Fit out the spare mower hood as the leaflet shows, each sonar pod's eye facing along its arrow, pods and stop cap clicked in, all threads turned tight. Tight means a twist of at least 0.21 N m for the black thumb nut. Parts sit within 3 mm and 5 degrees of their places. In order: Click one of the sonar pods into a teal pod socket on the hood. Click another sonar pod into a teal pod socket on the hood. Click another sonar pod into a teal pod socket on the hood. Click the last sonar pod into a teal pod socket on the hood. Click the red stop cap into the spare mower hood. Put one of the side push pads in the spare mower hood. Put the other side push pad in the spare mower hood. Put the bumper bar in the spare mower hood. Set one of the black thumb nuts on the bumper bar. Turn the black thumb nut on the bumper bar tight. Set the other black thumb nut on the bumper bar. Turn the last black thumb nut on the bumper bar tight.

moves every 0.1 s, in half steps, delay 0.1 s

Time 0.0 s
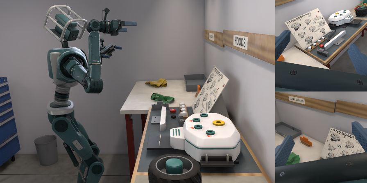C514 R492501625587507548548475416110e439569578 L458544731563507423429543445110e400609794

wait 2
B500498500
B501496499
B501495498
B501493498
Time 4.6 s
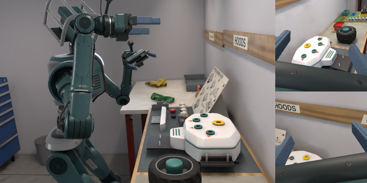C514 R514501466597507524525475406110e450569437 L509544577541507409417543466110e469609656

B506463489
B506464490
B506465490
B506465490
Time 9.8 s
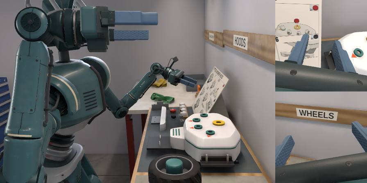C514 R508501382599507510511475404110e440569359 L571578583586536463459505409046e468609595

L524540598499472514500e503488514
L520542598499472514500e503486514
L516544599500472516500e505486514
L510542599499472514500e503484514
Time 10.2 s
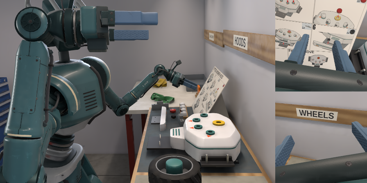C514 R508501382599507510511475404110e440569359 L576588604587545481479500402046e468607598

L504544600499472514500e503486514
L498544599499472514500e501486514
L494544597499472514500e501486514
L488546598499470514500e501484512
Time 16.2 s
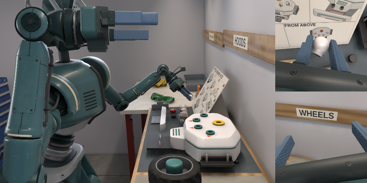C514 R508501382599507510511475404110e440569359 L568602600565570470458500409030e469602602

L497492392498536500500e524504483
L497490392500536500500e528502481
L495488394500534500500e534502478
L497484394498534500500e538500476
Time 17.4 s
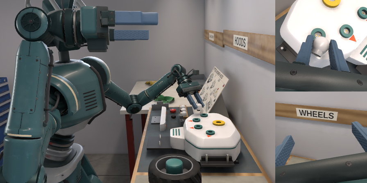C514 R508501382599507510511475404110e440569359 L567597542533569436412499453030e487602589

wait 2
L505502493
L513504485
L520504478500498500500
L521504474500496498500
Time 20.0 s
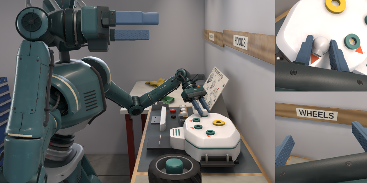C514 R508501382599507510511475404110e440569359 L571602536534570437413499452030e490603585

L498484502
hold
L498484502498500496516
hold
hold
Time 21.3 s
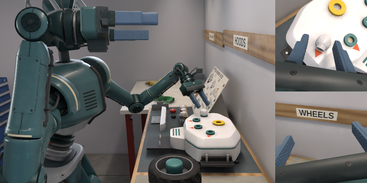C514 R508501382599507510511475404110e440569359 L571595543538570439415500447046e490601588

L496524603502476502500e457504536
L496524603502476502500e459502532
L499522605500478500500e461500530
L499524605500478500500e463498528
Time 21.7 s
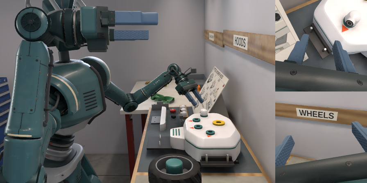C514 R508501382599507510511475404110e440569359 L570599566548570447426500433046e481601596

L496524603502476500500e466498524
L496522603502476502500e472496519
L497522605502476502500e478494518
L497524607502476500500e480494516
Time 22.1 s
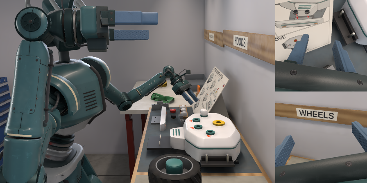C514 R508501382599507510511475404110e440569359 L570604589556570456439500421046e473600601

L497522605500476500500
L497522605500476500500
L497522605502476500500
L497524605502476502500e499486512
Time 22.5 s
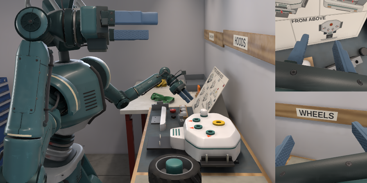C514 R508501382599507510511475404110e440569359 L569609613563570467454499411046e469598605

L497522607502476502500e505484510
L497522605502476500500e507480511
L496524599502478500500e509476511
L495526587500480500500e515476509
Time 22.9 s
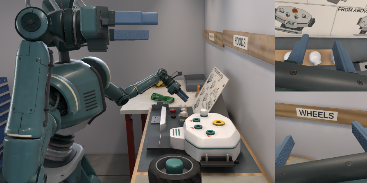C514 R508501382599507510511475404110e440569359 L568614636567571479471500404046e470594608

L496526561500486500500e513484505
L499522532502492502500e508494501
L501514512
L500504504
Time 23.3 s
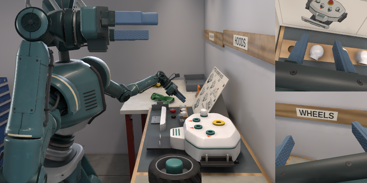C514 R508501382599507510511475404110e440569359 L567620650569571486481500402046e473591609

hold
hold
L498508496
L496518496
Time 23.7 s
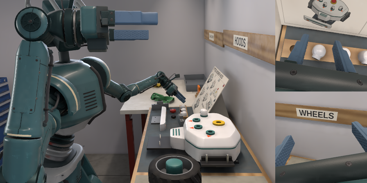C514 R508501382599507510511475404110e440569359 L567621651569572487481500402046e473590609

L496528496
L496536498
L496536498
L498530500
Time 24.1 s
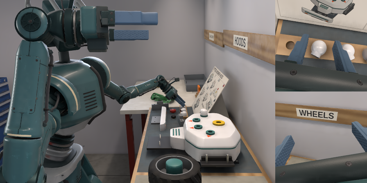C514 R508501382599507510511475404110e440569359 L566627650568572487481500402046e472593608

L500522500
L500512500
L500504500
hold
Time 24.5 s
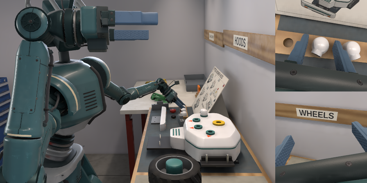C514 R508501382599507510511475404110e440569359 L566631650568572487481500402046e472594607

L500500500500500498460
L500500500500500498460
L500500500500500500460
L500500500500500500464
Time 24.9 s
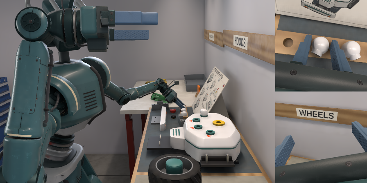C514 R508501382599507510511475404110e440569359 L566631650569571487481500402032e472594607

hold
hold
hold
L500496500
L500488500
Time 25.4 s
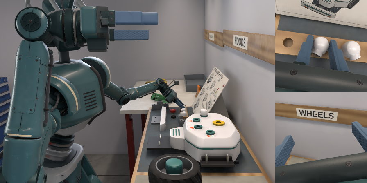C514 R508501382599507510511475404110e440569359 L566631650569571487481500402030e472594607

L500478500
L500470500
L500470500
L500476500
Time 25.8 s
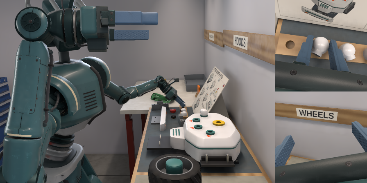C514 R508501382599507510511475404110e440569359 L566626650569571487481500402030e471593608

hold
hold
L500500500
hold
L500498496e504504496
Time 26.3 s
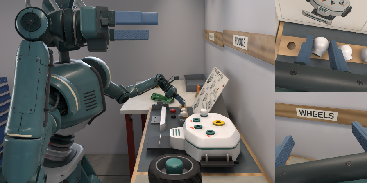C514 R508501382599507510511475404110e440569359 L566624650569571487481500402030e471592609

L494490481500498500500e487518493
L486480459
L475468436500496500500
L470458419498494500500
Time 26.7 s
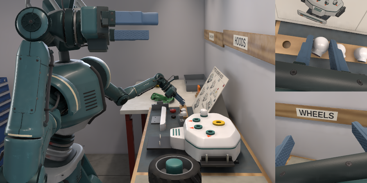C514 R508501382599507510511475404110e440569359 L565622646569571488483500402030e467596608

L469454411498494502500e452534485
L469456409500494500500e464532482
L470460407500494500500e470528481
L472462406498494500500
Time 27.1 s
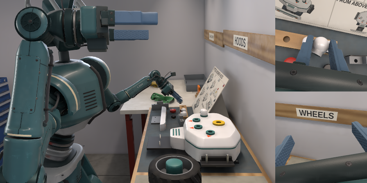C514 R508501382599507510511475404110e440569359 L558612627570571492488501401030e456604605

L474466404498494500500
L476474402498494500500
L478478400498494502500
L482482399500494502500e508516481
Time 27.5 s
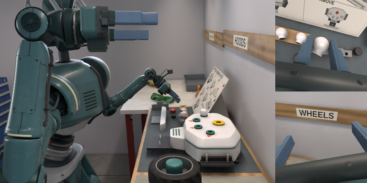C514 R508501382599507510511475404110e440569359 L551604606570571496494500400030e451608602

L484488397500492500500e514520476
L486494397500492500500e518516480
L489496397500494500500e528512481
L493496396498494500500e538508482
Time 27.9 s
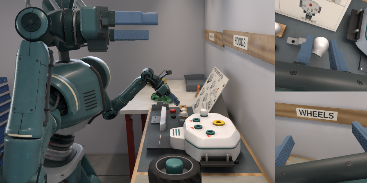C514 R508501382599507510511475404110e440569359 L548601583570571500500501400030e454611597

L495496396498494500500e548488499
L500494398498494500500e562468516
L504492399498494502500e581460510
L508490399500494502500e595462488
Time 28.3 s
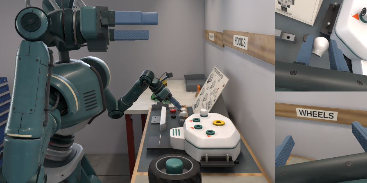C514 R508501382599507510511475404110e440569359 L547600560570571504505500400030e465609597

L512488400500494500500e601466468
L514486400498494500500e602466453
L517484406498494502500e597460446
L517486414500494502500e583456447
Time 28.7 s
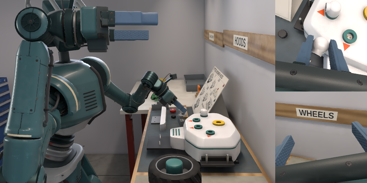C514 R508501382599507510511475404110e440569359 L549597538570571508511500401030e487601590

L514498438500496500500e555466464
L508508465e527478485
L503508486e510490497
L500502496e502496498
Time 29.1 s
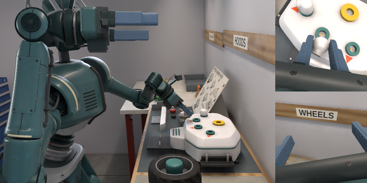C514 R508501382599507510511475404110e440569359 L552596524569571510514500401030e500594582

Le500498500
hold
L502500500
L510500501500498500500
L521502504e507484505
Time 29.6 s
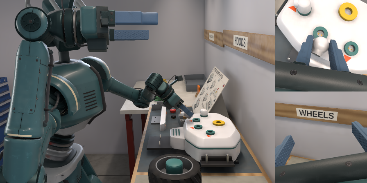C514 R508501382599507510511475404110e440569359 L552596523569571510514500401030e500593582

L529502505500498500500e509476511
L531502507500496500500e511470511
L526506503e509476509
L520510502e505484510
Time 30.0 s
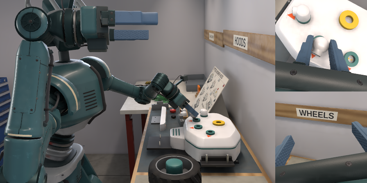C514 R508501382599507510511475404110e441569359 L559597524569571512517500401030e502589584

L510510503e501490508
L502512502e499490510
L498516500500500502500e499492510
L498522500500500504500e499496506
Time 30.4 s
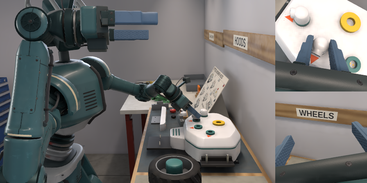C514 R508501382599507510511475404110e440569359 L561600524569571512517500401030e503586586

L498528500501500506500e501490506
L496540500503500510500e503486508
L494550501503500512500e501492506
L494558501502500516500e498500504
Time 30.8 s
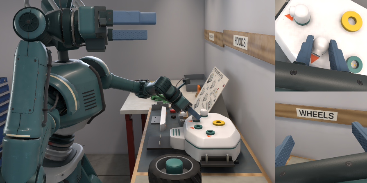C514 R507501382599507510511475404110e441569359 L561600524569571513517501401030e503583587

L492558501
L494554501
L498536502501502510500e498498504
L500518502501502508500e505478508
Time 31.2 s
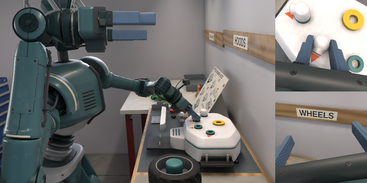C514 R507501382599507510511475404110e441570359 L560601524569571513518501402030e504581588

L502500500498502504500e507470509
L502484500498502500500e505476506
L504480500e502486504
L504480500499500494500
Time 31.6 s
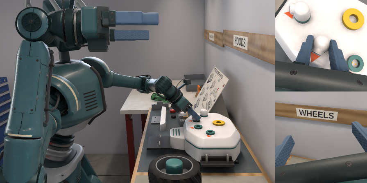C514 R508501382599507510511475404110e440569359 L560601524567573512517501401030e505576589

hold
hold
L504482500499500494516
hold
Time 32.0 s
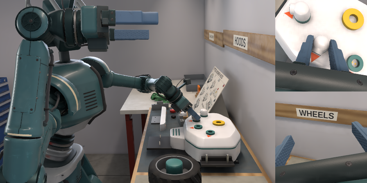C514 R508501382599507510511475404110e440569359 L560601524567573512517501401030e505576590

hold
hold
L500500502
L500488500
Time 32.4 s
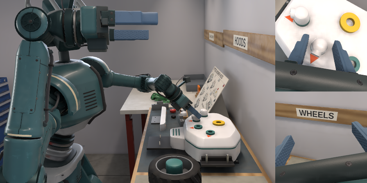C514 R508501382599507510511475404110e440569359 L561598524569572512517500401046e505575590

L500474504
L501474530500500502500
L502484562
L503502586498502504500
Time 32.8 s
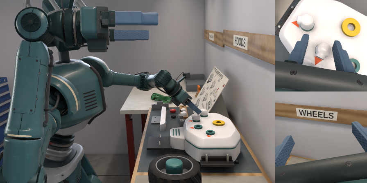C514 R508501382599507510511475404110e440569359 L561594529568572512517500401046e505573592

L504518596
L502524600500502504500
L502524602500502504500
L504522602498500504500
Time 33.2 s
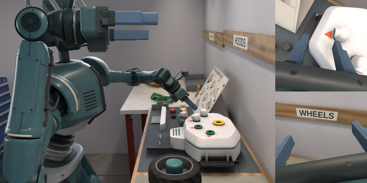C514 R508501382599507510511475404110e440569359 L562598550566574511515500401046e490570608

L504524602498500504500
L504524602500500504500
L504522602500500504500
L504522602498502504500
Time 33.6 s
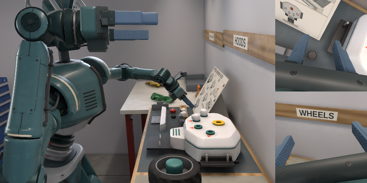C514 R508501382599507510511475404110e440569359 L563603573564576510515500401046e474563619

L502524602498502504500
L502524602500500504500
L504522600500500504500
L504522600498500504500
